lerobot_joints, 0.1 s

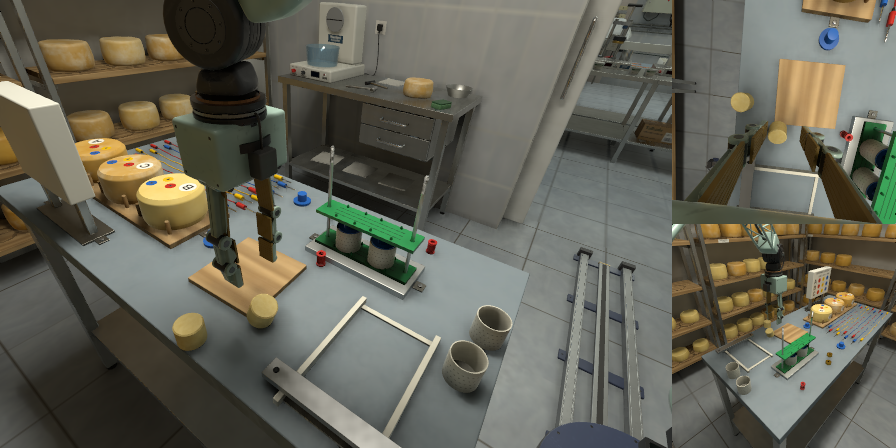R joints -27 54 73 0 55 27, 875 432 123, -1 -1 -100, 0 -100 1, 65. Torso joints 164. Base. Camera 529 717 496, 45 -70 -56, -82 -57 6
{"j1.pos": -27.2, "j2.pos": 53.5, "j3.pos": 72.7, "j4.pos": -0.2, "j5.pos": 54.8, "j6.pos": 27.2, "grip.pos": 37, "t1.pos": 164.4, "forward.pos": 0.0, "left.pos": 0.0, "turn_left.pos": 0.0}

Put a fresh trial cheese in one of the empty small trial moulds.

{"j1.pos": -29.3, "j2.pos": 57.3, "j3.pos": 65.9, "j4.pos": 0.3, "j5.pos": 56.7, "j6.pos": 29.0, "grip.pos": 37, "t1.pos": 164.4, "forward.pos": 0.0, "left.pos": -0.1, "turn_left.pos": 0.0}
